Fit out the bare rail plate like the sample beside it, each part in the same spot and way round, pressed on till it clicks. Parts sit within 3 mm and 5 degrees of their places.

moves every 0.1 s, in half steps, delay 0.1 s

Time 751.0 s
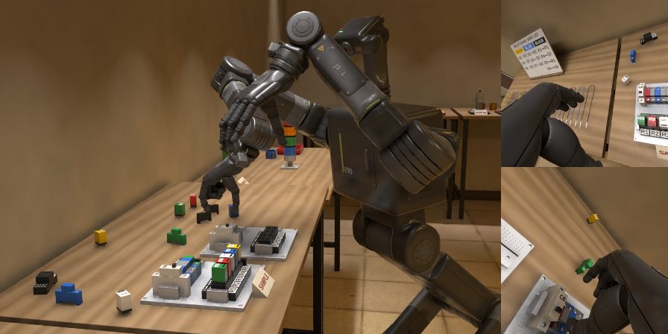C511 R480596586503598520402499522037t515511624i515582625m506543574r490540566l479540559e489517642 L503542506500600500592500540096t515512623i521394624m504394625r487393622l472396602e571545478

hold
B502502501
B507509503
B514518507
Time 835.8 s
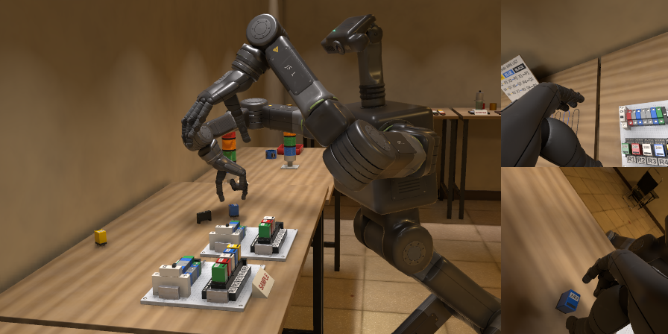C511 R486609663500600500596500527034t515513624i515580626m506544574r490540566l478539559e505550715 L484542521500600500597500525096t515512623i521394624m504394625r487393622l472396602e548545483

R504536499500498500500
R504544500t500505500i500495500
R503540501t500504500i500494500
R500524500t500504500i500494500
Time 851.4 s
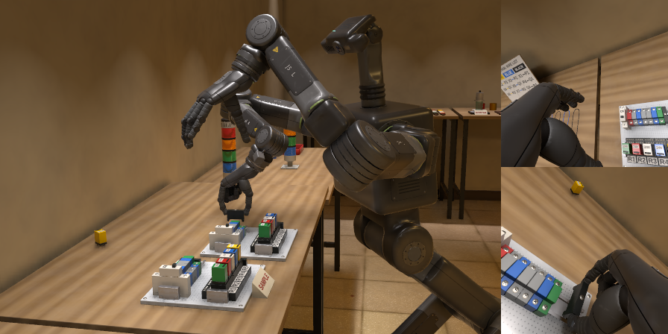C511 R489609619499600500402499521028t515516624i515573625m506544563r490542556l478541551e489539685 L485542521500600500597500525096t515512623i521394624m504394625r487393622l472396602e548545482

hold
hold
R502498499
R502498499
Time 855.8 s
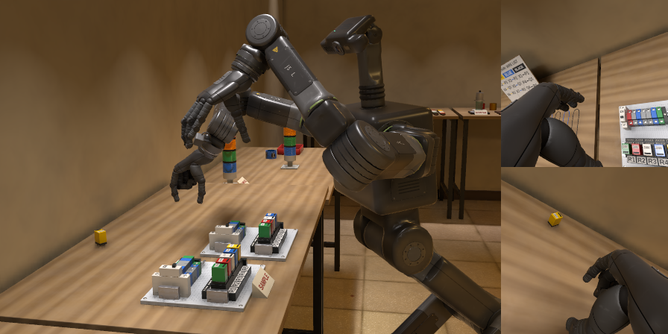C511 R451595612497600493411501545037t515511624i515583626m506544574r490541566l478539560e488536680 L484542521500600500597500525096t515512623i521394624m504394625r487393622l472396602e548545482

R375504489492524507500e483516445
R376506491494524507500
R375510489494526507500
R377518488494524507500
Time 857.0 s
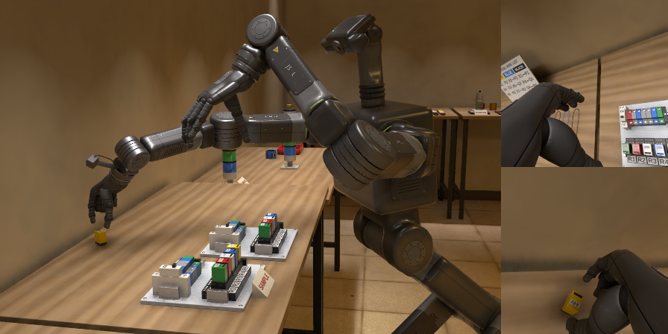C511 R397608606487598487430500571037t515511624i515583626m506544574r490541566l478539560e484554645 L485542521500600500597500525096t515512623i521394624m504394625r487393622l472396602e548544482

R501518502500504500500t500502500i499498500
R500538504500506500500t500505500i499496500
R501548502500506500500i500496500
R501540504t500504500i500495500e500520483
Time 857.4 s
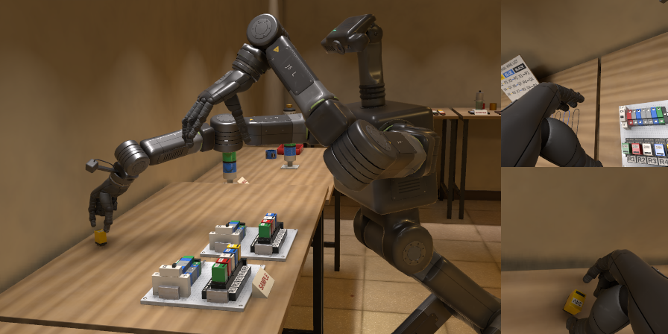C511 R397614606486598487432500573032t515514624i514580626m506544574r490541566l478539560e484558642 L485542521500600500597500525096t515512623i521394624m504394625r487393622l472396602e548544482

R503524503500504500500t500504500i500494500
Ri500494500
Rt500504500i500494500
Rt500504500i500493500
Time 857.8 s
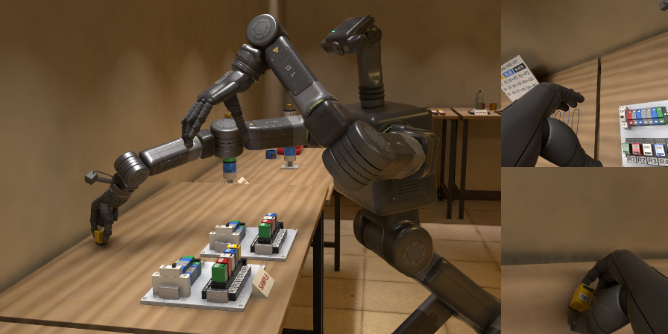C511 R397618606486598488434500575025t515519624i515573626m506544574r490541566l478539560e484559641 L485542521500600500597500525096t515512623i521394624m504394625r487393622l472396602e548544482

Rt500504500i500493500
Rt500504500i500493500
R503498501t500504500i501493500
Rt500504500i501493500
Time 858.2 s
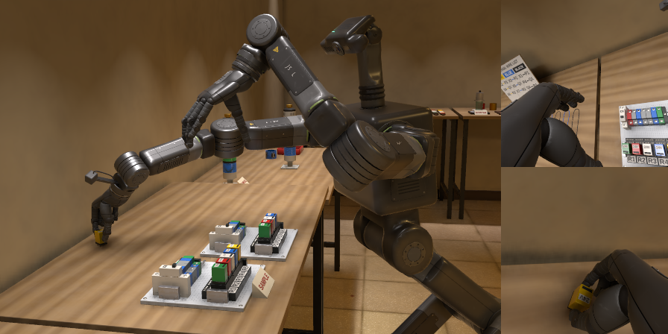C511 R397618606486598488434500575016t515523624i515565626m507544574r490541566l478539560e484559641 L485542521500600500597500525096t515512623i521394624m504394625r487393622l472396602e548545482

Rt500502500i500496499
Rt501508498i501491497m500500499r500500498l500500499
Rt501514496i502487495m500500497r500500497l501500497
Rt501516496i502486495
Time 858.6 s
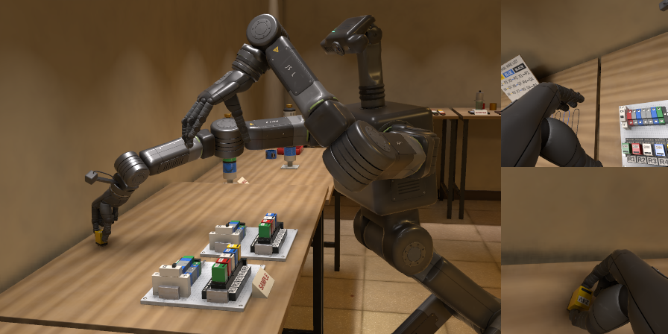C511 R397618606486598488434500575014t515523624i515562626m507544573r490541565l478539559e484559641 L485542521500600500597500525096t515512623i521394624m504394625r487393622l472396602e548545482

Rt501517496i502486495m500500497r500500497l501501497
R501496504m500500497r500500497
Rt501516496m500500497r500500497l500500498
Rm500500497r500500497l500500498
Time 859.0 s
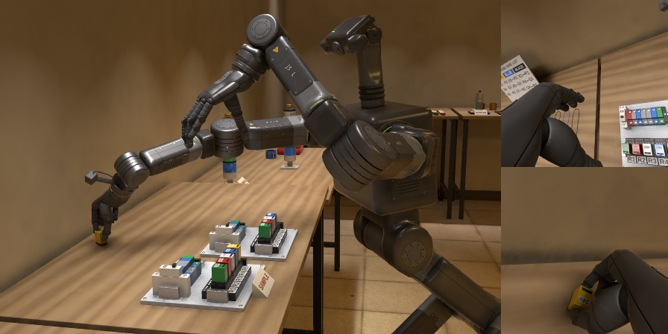C511 R397618606486598488434500575014t515524624i515562625m507544569r490541561l479540555e484559641 L485542521500600500597500525096t515512623i521394624m504394625r487393622l472396602e548545482

R503498503
Rm500500497r500501497l500501498
R503486503
R503468503t502515497m500500497l500501498
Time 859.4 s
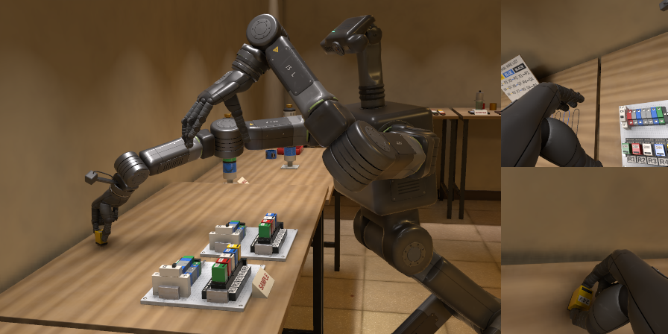C511 R397618606486598488434500575014t515525624i515562625m507544566r491541558l479541553e484559641 L485542521500600500597500525096t515512623i521394624m504394625r487393622l472396602e548545482

R508442503500494500500r499501498
R516418502500482500500
R527404504498466501500
R543410505498446501500e499434608
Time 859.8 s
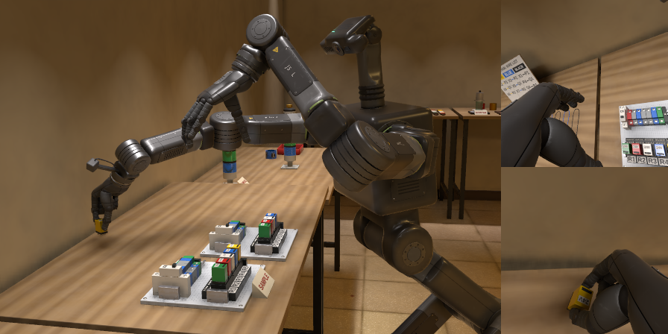C511 R399605606487598487427500569014t516524624i515562625m507544563r490542556l478541551e483549652 L484542521500600500597500525096t515512623i521394624m504394625r487393622l472396602e548544482

R553424505500434500500
R560438505500430500500
R566450504499430498500
R570456503499430498500
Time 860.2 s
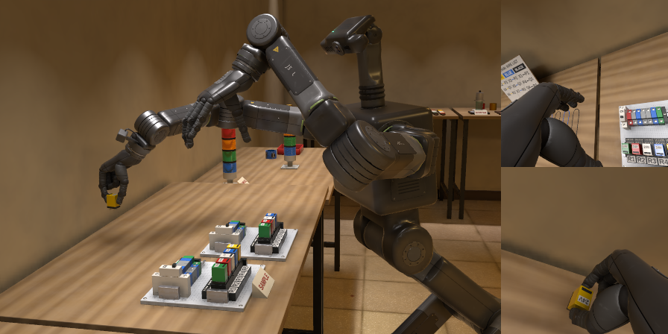C511 R410590607494598482404499530014t516524624i515562625m507544563r490542556l478541551e486541675 L485542521500600500597500525096t515512623i521394624m504394625r487393622l472396602e548545482

R574462501499428498500e526490582
R576470502499428498500
R578476502499430498500
R580480501500430500500
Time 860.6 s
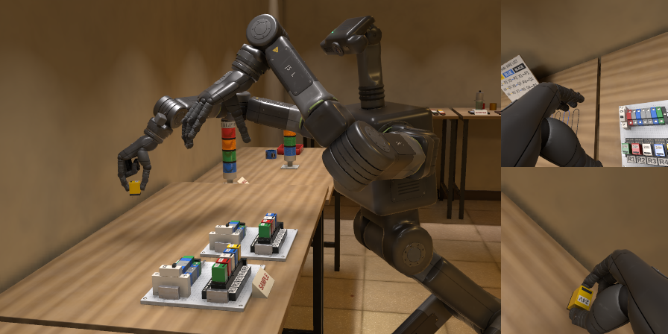C511 R426584607504598482402500480014t516524624i515562625m507544563r490542556l478541551e491540691 L485542521500600500597500525096t515512623i521394624m504394625r487393622l472396602e548545483

R580486501500428500500
R580488501499428498500
R582490500499428498500e514516529
R582494500499430498500
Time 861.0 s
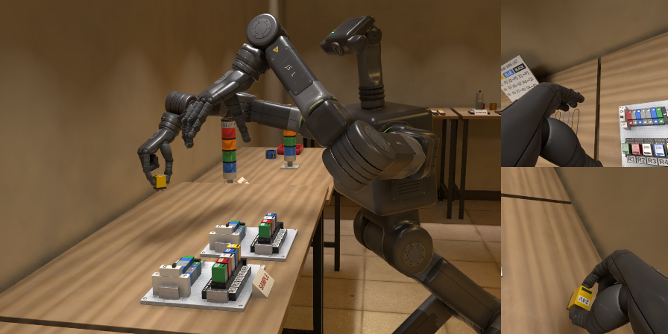C511 R443581608512598486424500435014t516524624i515562625m507544563r490542556l478541551e494544699 L485542521500600500597500525096t515512623i521394624m504394625r487393622l472396602e548545483

R584496500499430498500
R584500500499430498500
R581498498499428498500
R581498498499428498500e492514490
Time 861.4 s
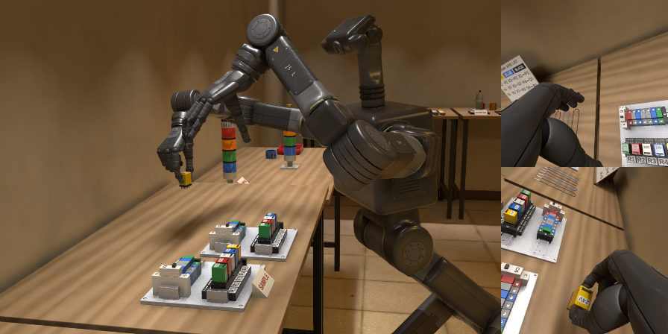C511 R460580608517598494465500406014t516524624i515562625m507544563r490542556l478541551e495548702 L485542521500600500597500525096t515512623i521394624m504394625r487393622l472396602e548545482

R583500498501430497500e490510487
R585500499501430497500e489508483
R585498499499428498500
R584498500499430498500
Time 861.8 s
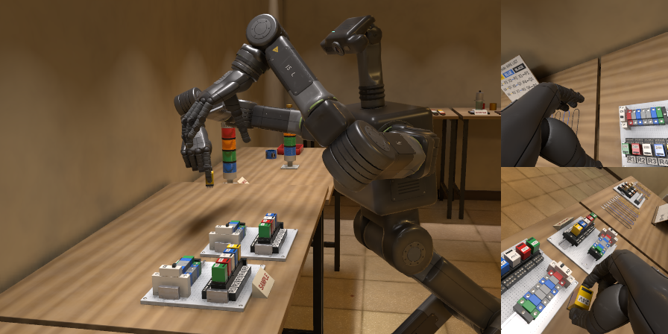C511 R477580609518598503515500401014t516524624i515562625m507544563r490542556l478541551e493549699 L484541521500600500597500525096t515512623i521394624m504394625r487393622l472396602e548544483

R583500498501430497500
R585504499502430499500t500516496i502486496m500501499r500501500
R585508499500430500500e480506460
R584512500500430500500e481504458
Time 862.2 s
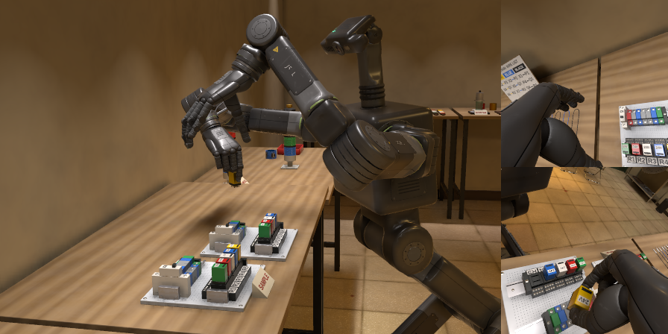C511 R494581609514598511561501421014t515525624i515562626m507545563r490542556l478541551e489551691 L484542521500600500597500525096t515512623i521394624m504394625r487393622l472396602e548545482

R582524500501430497500e480510448
R578536502501430497500
R567558502502438499500
R552576501500452500500
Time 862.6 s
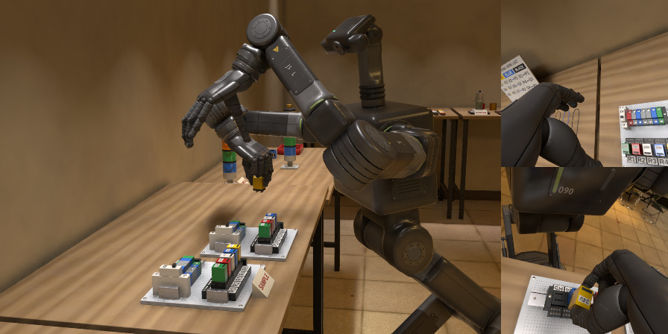C511 R510587609507598517592500461014t514525624i515563626m507545563r490543556l478541551e485555681 L485542521500600500597500525096t515512623i521394624m504394625r487393622l472396602e548545482

R533578502499470498500e494540479
R516564502
R505538502
R503516501
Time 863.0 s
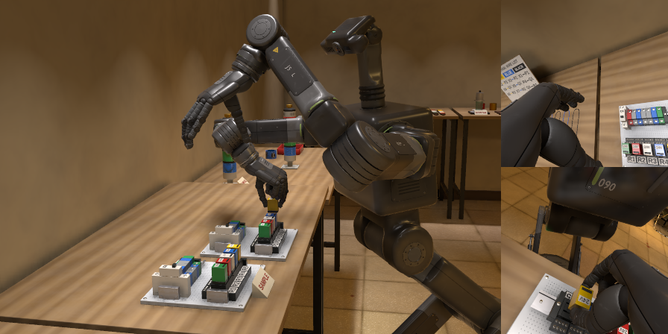C511 R516602609504598518598500478014t514525624i515563626m507545563r490543556l478541551e485562678 L484542521500600500597500525096t515512623i521394624m504394625r487393622l472396602e548545483

Rt502515496
R501498502
hold
hold
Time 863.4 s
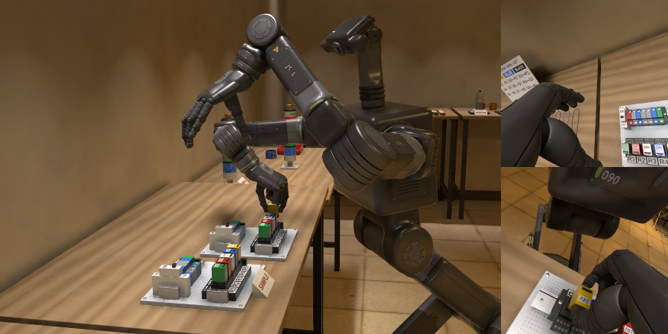C511 R516603609504598518598500478014t515525624i515563626m507545563r490543556l478541551e485563678 L485542521500600500597500525096t515512623i521394624m504394625r487393622l472396602e548545483

hold
R501498502
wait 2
R500508500498502501500
R498518501498504501500
R499520503
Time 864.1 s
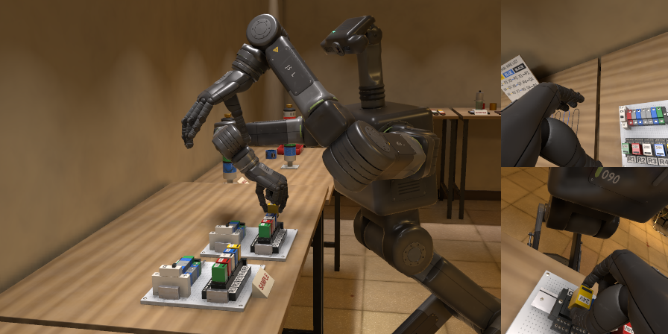C511 R515604609504598518597500477014t515525624i515563626m507545563r490543556l478541551e485564679 L485542521500600500597500525096t515512623i521394624m504394625r487393622l472396602e548545483

R501516502
R503510501498500501500
R503508501
hold
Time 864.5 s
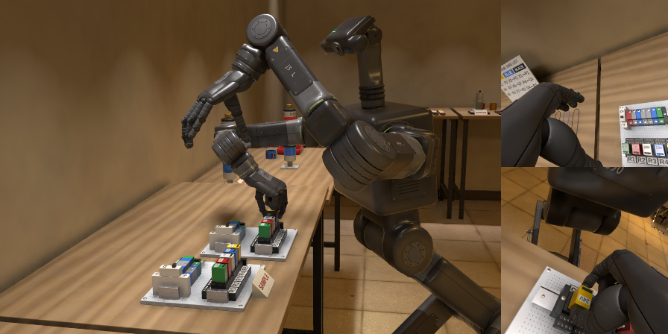C511 R515607609505598517597500476014t515525624i515563626m507545563r490543556l478541551e485565679 L485542521500600500597500525096t515512623i521394624m504394625r487393622l472396602e548545483

hold
R501494502
R503486501
R503486501499500503500
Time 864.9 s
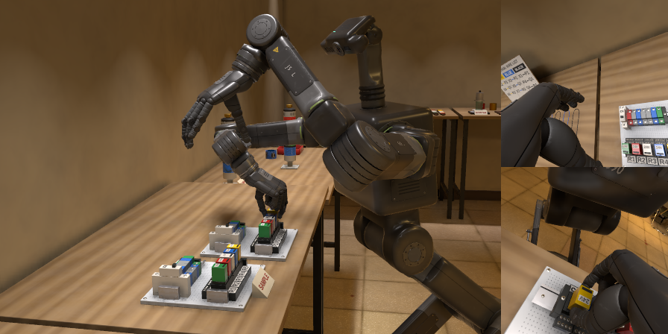C511 R515606609504598517597500476014t515525624i515563626m507545563r490543556l478541551e485565679 L484542521500600500597500525096t515512623i521394624m504394625r487393622l472396602e548545483

hold
hold
hold
R501504502499500498500
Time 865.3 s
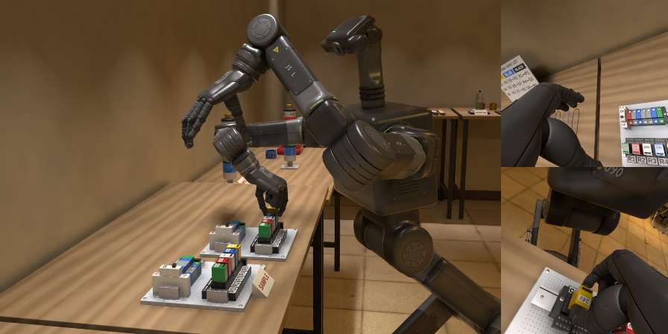C511 R515606609503599517597501476014t515525624i515563626m507545563r490543556l478541551e485564679 L485542521500600500597500525096t515512623i521394624m504394625r487393622l472396602e548545483

R503512501
R503514501
R503510501
hold
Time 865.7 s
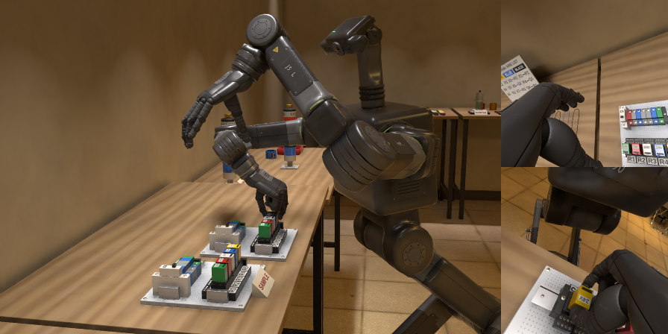C511 R515608609504599516597500476014t515525624i515563626m507545563r490543556l478541551e486566680 L485542521500600500597500525096t515512623i521394624m504394625r487393622l472396602e548545483

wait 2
Rt501508499i501492498
Rt500499500i500499500
Ri500501500
Rt500499500i500502500
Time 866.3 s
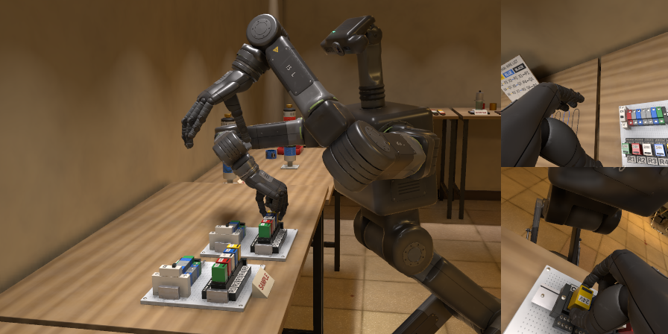C511 R515608609504599516597500476017t515523624i515564626m507545563r490543556l478541551e486566680 L485542521500600500597500525096t515512623i521394624m504394625r487393622l472396602e548545483

Rt500499500i500502500
Rt500498500i500503500
Rt500495500i500508500m500499504r500499502l500499501
Rt500496500i500507499r500498506l500498505
Rt500499500m499500506r500500505
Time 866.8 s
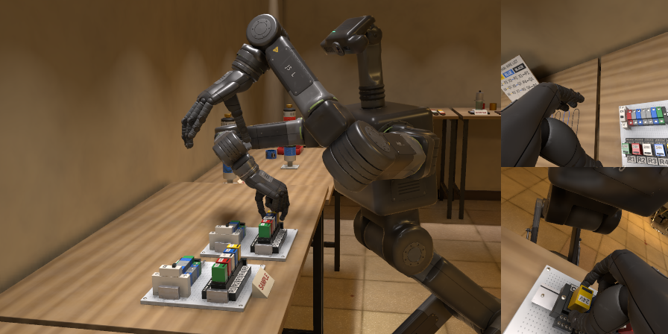C511 R515608609504599516597500476024t515519624i515571626m507544566r490541559l478540553e486566680 L485542521500600500597500525096t515512623i521394624m504394625r487393622l472396602e548545483

Rt500502500m499500506r500499503l500499502
R501488502m500500506r500500502l501500502
R501468504i500499500m500499504r500500502l501501503
R502454506493498503500i500499500m500499503r500500502e501474513
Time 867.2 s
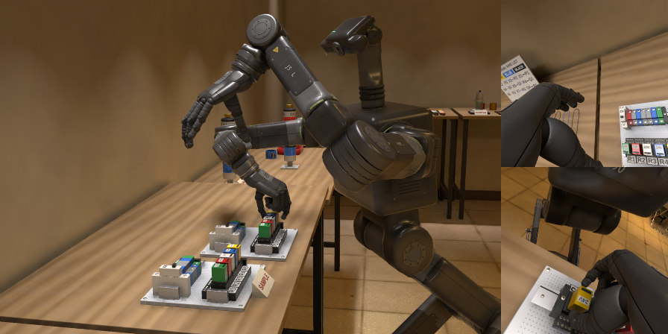C511 R515606609504599516597500476023t515521624i515573625m506544573r490541563l479540557e485565680 L484542521500600500597500525096t515512623i521394624m504394625r487393622l472396602e548545483

R503454512479496506500r500500502l500500502e509478535
R504462522472496506500m500500501r500500502e517488554
R505476535480498504500r500500502
R503490531490500502500r500499501
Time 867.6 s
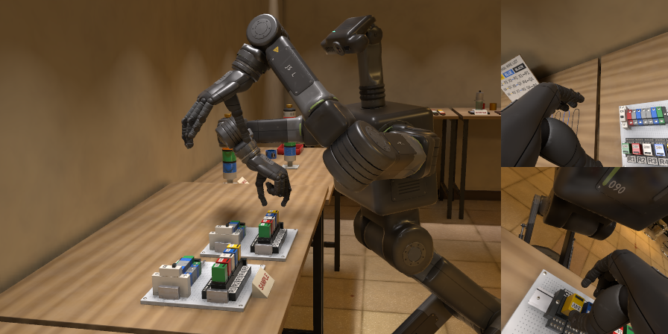C511 R516598613500600502598500478022t515521624i515573625m506543574r490541565l478540559e488562689 L485542521500600500597500525096t515512623i521394624m504394625r487393622l472396602e548545482

R500496517
hold
hold
hold
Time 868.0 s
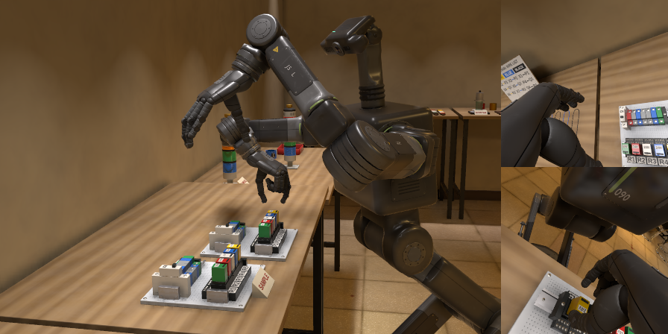C511 R515598614500600500598500478022t515521624i515573625m506543574r490540566l478540559e489562691 L484542521500600500597500525096t515512623i521394624m504394625r487393622l472396602e548545483

R503498501
hold
R503498501
hold
R503498501
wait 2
Ri500501500
Rt515506500i500508501m500502504r500500502
Rt540526492i500533497m498511532r500500517l500499506
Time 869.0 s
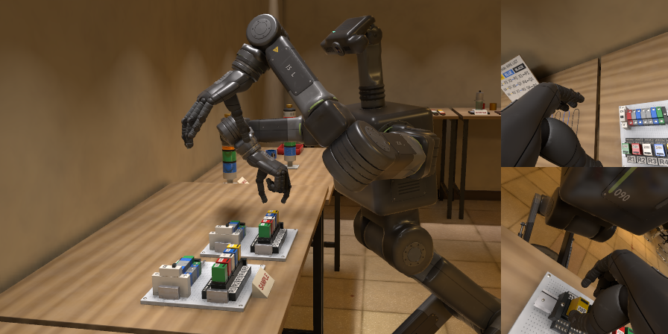C511 R516598614500600500598500478022t516521624i515573625m506543574r490540566l478540559e489562691 L485542521500600500597500525096t515512623i521394624m504394625r487393622l472396602e548545483

Rt550547477i504553485m496554551r496527548l496507530
Rt534560462i508552476m498598527r493578545l487542544
Rt499559457i509536476m500594491r493597513l479575522
Rt487537472i508517485m502553475r497573482l486572493
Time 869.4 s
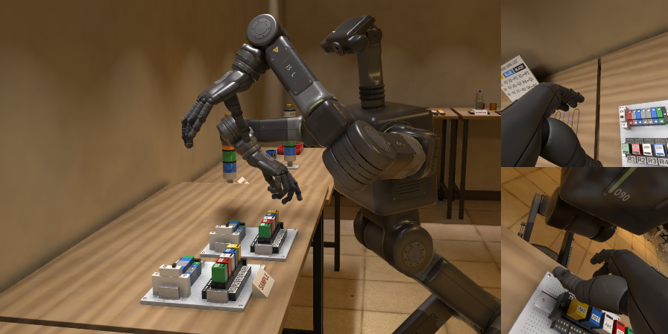C511 R516598615500600500598500478035t573577594i521632608m503621624r484593622l467563603e489562691 L485542521500600500597500525096t515512623i521394624m504394625r487393622l472396602e548545483

Rt491513490i504504496m501511492r500521488l496539482
Rt500498502i498489511m500491507r500502497l500511491
Rt497485510i491460527m499451521r501480511l501495504
Rt487473512i491429526m500411499r504432510l506461516
